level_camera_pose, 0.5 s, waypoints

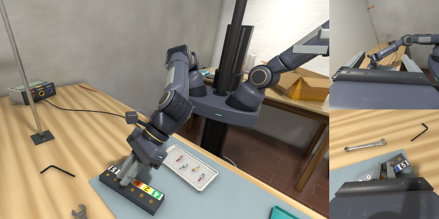R -80 356 311, -54 76 -36, -55 0 83, 14. L 339 16 421, -95 7 30, 30 32 90, 110. Camera 405, 3 45 89, 100 -7 0
R480589328446576464445500583014 L585504355405507530530532590110

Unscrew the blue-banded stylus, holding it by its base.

R480589328444577469452500587010
